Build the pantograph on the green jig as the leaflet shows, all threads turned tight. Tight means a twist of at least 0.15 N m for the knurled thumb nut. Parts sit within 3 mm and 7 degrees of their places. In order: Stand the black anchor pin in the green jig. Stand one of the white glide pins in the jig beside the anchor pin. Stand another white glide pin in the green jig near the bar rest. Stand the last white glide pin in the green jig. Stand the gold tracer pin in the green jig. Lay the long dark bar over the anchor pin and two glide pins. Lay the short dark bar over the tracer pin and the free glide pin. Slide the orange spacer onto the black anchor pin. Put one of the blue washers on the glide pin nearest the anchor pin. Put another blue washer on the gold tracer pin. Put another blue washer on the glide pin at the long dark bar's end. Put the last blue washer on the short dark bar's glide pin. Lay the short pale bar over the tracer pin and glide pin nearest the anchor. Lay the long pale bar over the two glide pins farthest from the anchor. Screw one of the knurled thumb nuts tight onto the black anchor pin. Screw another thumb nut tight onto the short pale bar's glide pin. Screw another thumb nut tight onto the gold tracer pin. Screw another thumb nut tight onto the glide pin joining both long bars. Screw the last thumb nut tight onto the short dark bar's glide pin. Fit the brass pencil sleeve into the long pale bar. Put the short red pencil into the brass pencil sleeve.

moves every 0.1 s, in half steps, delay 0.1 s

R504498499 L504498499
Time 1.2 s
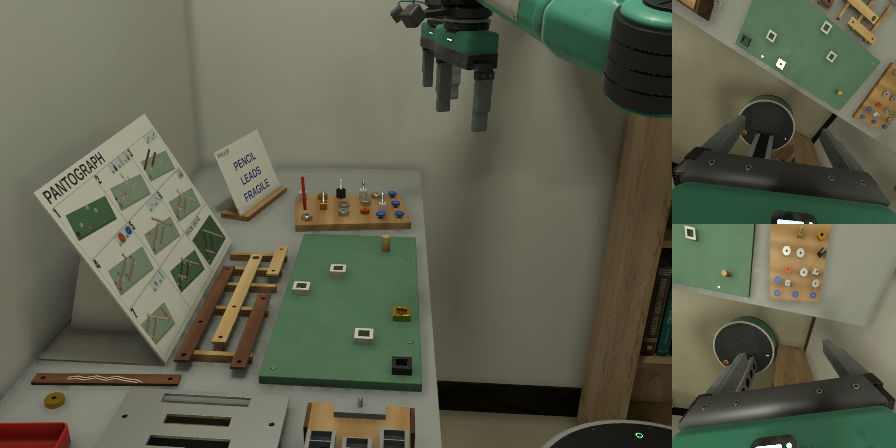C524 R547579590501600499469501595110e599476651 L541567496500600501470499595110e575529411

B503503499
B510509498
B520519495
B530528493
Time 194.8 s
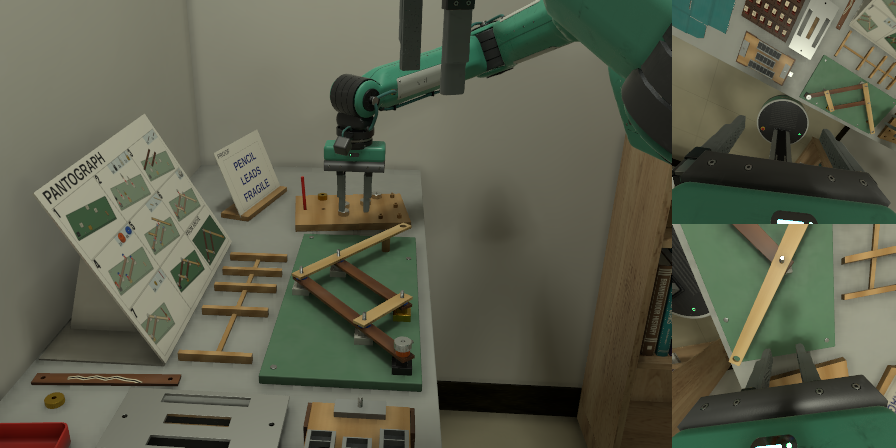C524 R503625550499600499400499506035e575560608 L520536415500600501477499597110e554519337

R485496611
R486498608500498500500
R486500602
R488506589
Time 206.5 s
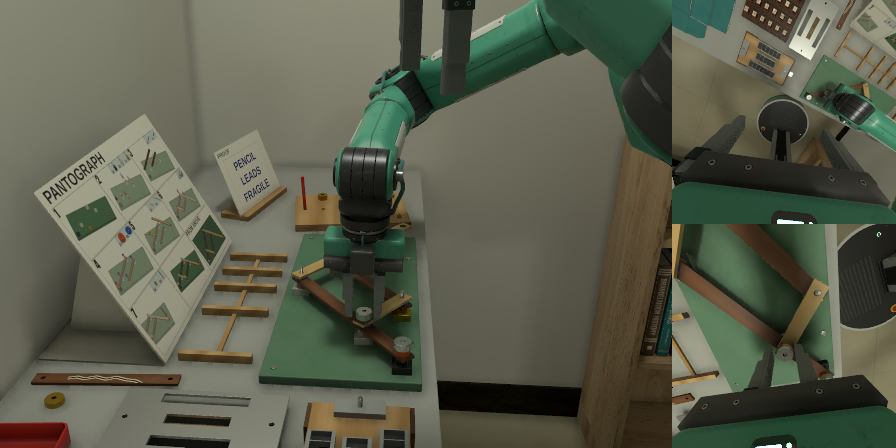C524 R507632465500600500600500500030e526573557 L520536415500600501477499597110e554519337

R502498499500404500500
R502498499500404500500
R501498502500404500500
R500498500500404500500
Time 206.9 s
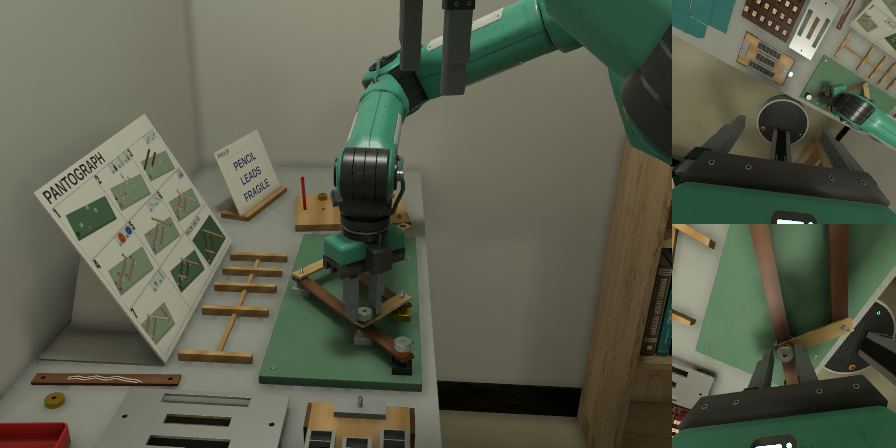C524 R507632465499600500577501564030e523568557 L520536415500600501477499597110e554519337

R502498499502404499500
R502498499502404499500
R502498499500404500500
R503498501500410500500
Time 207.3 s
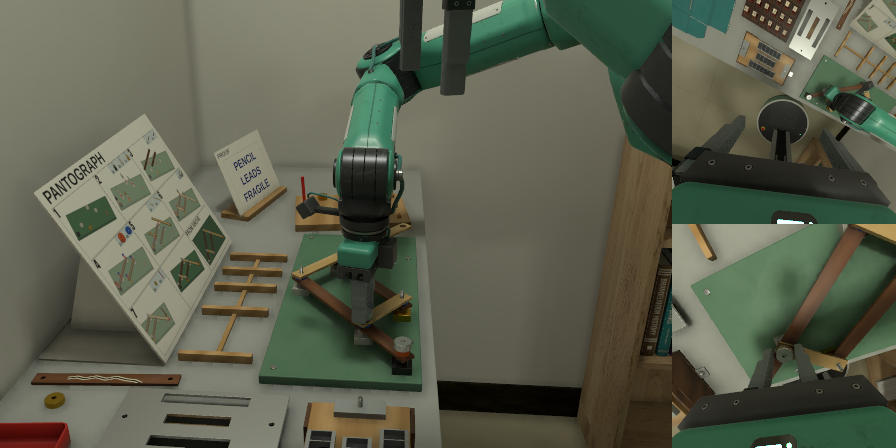C524 R507632465500600500517500599030e520562556 L520536415500600501477499597110e554519337

R502496499500442500500
hold
R502498499
hold
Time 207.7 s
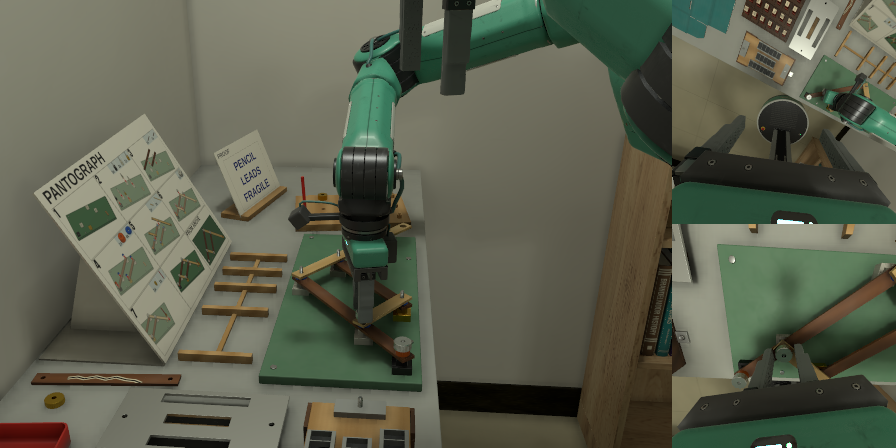C524 R507632465500600500483500598030e518559556 L520536415500600501477499597110e554519337

R503498501500508500486
R502498499500540500500
R502498499500574500500
R502500499500592500500
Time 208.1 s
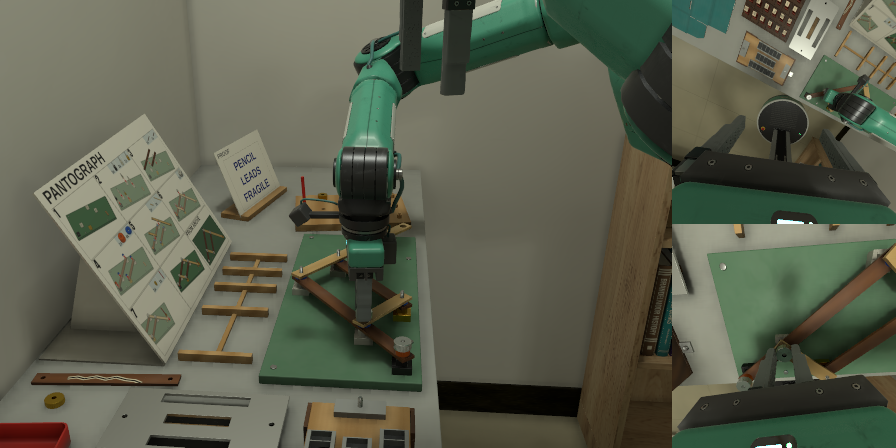C524 R507632465500600500502500600022e519560556 L520536415500600501477499597110e554519337

R502500499500596500500
R502500499498598501493
R502500499499596503500
R502500499499596503500
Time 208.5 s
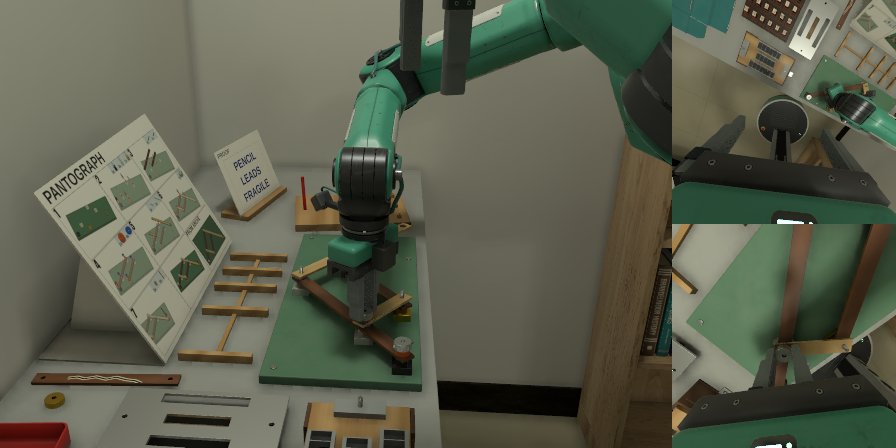C524 R507632465500600500572500570022e522566557 L520536415500600501477499597110e554519337

R501500497500596500504
R501500497498598501500
R502500499499598503500
R502500499499596503500
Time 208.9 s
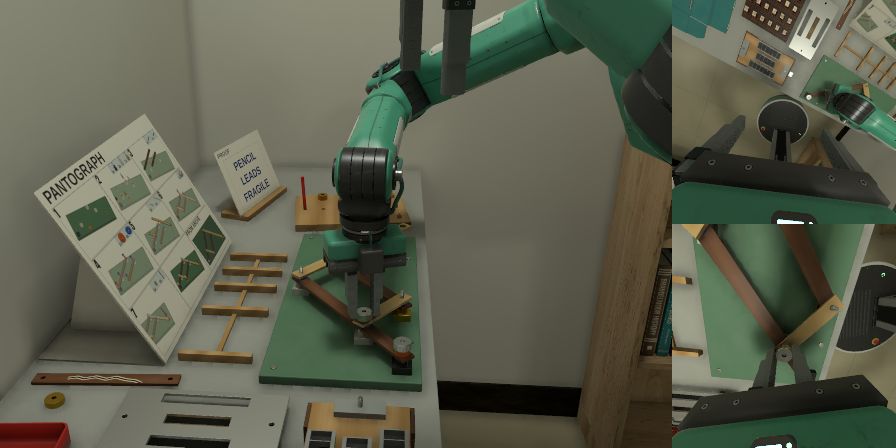C524 R507632465500600500600500507022e525572557 L520536415500600501477499597110e554519337

R500500500500596500500
R500500500500596500500
R500500500501598502500
R502500499501598502500
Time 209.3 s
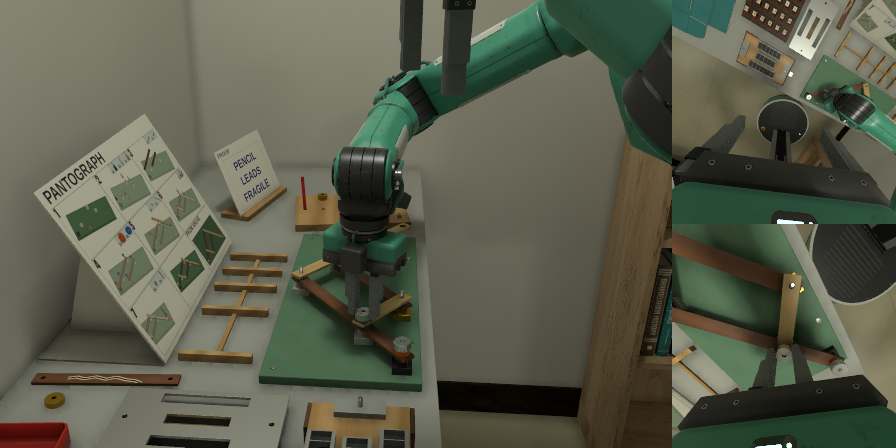C524 R507632465500600500581500441022e529578556 L520536415500600501477499597110e554519337

R500500500501596502500
R500500500501596502500
R500500500501596502500
R502502499501598502500
